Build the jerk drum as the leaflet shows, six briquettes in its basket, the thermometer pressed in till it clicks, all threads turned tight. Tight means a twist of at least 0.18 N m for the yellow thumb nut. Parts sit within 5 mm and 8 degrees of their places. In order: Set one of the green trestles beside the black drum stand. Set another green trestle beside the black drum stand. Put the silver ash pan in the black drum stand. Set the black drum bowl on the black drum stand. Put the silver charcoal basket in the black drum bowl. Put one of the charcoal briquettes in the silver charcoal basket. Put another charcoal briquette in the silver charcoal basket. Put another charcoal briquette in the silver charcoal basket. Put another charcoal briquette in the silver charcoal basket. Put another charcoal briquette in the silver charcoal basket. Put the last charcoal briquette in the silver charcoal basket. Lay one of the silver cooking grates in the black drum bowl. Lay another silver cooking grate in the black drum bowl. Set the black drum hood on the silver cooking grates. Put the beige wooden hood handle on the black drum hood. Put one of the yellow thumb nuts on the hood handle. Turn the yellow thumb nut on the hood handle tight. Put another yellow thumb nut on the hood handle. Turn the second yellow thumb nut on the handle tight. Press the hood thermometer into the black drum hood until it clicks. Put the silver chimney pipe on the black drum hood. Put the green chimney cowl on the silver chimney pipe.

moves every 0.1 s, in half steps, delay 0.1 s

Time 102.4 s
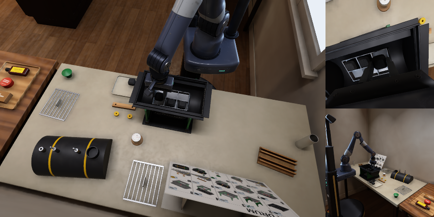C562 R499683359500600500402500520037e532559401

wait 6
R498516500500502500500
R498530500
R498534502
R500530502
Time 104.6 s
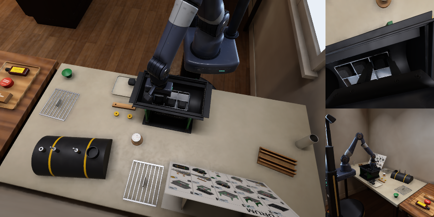C562 R498691359500600500402500520044e528563396

R498428502500494500500
R493418507500486500500
R484426520500478500500
R474440531500468500505
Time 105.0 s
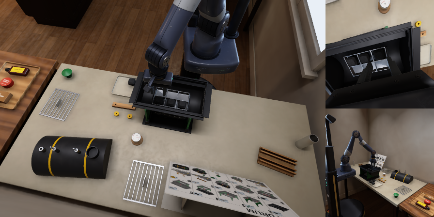C562 R497675360500600500401500513044e534557405

R466452538500464500500
R465460541500464500500
R461466543500464500500
R459472543500464500500
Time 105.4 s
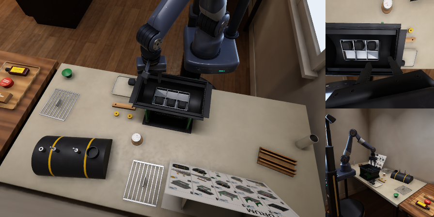C562 R490665368500600499401500486049e537554414

R457482546500464502500
R458492548502464502500
R456502548502464500500
R455512546500464500500
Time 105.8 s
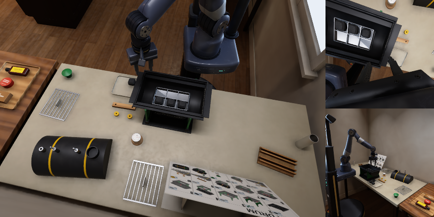C562 R480662379500600500408500460049e536553418

R455520546500464502500
R457528546500464502500
R459536543500464500500
R461542541500464500500
